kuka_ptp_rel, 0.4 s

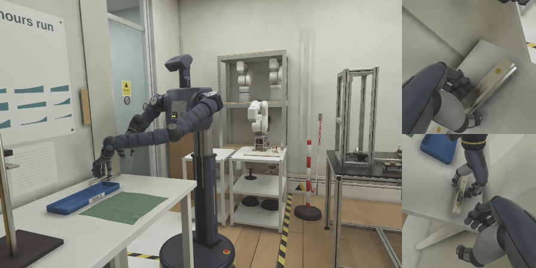R joints 21 39 -40 141 18 -102 55, 401 -161 98, 0 0 -100, 100 0 0, 38, tips 15 21 124, 21 73 125, 4 73 125, -12 74 122, -28 76 109. L joints 63 -3 -70 47 85 -62 -54, 571 -129 15, 0 0 -100, 4 100 0, 38, tips 15 -19 124, 21 -72 126, 4 -72 125, -12 -72 122, -28 -72 109. Torso joints 787. Base. Camera 1306 1114 421, -77 -62 -14, -62 78 -4

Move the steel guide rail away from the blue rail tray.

R: GRIP(38.5)
L: PTP_REL {A1 -0.02, A2 0.03, A3 0.04, A4 0.05, A5 -0.03, A6 -0.02, A7 0.01}
L: GRIP(21.9)
L: SET_thumb({thumb_x 0.1, thumb_y -5.9, thumb_z 0.0})
L: SET_index({index_x 0.0, index_y 7.6, index_z 0.1})
L: SET_middle({middle_x 0.0, middle_y 6.5, middle_z 0.0})
L: SET_ring({ring_x 0.0, ring_y 6.5, ring_z 0.0})
L: SET_little({little_x -0.2, little_y 6.5, little_z 0.0})
